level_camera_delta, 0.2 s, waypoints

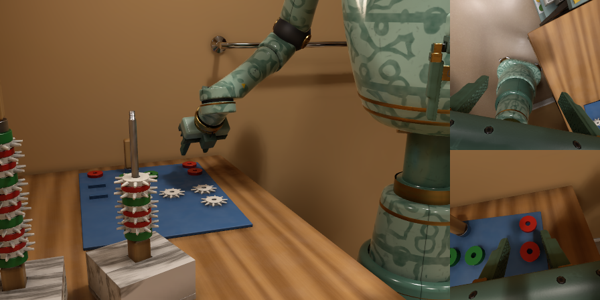R -76 320 1116, -29 71 65, 91 -1 42, 49. L 326 111 557, 0 100 0, -95 0 30, 110. Base. Camera 393, 0 28 96, 100 -1 0

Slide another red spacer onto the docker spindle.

R500508499 B500500500
